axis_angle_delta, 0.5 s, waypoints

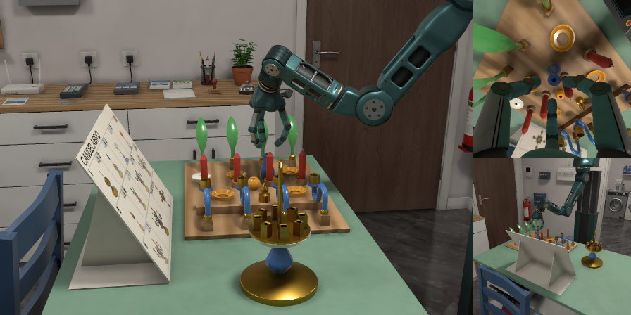R 516 -186 126, 1 -1 -100, -20 98 -1, 44, tips 0 -30 152, 26 15 152, -26 15 152. Base. Camera 718 1241 571, -8 -94 -32, -100 9 -1

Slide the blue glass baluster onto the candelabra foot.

position: -0.3 0.3 -4.6; rotation: 0.16 0.50 -0.85 1.5; gripper: 4.4; thumb: 0.0 0.0 0.0; index: 0.0 0.1 0.0; middle: 0.0 0.1 0.0
base: 0.0 0.0 0.0
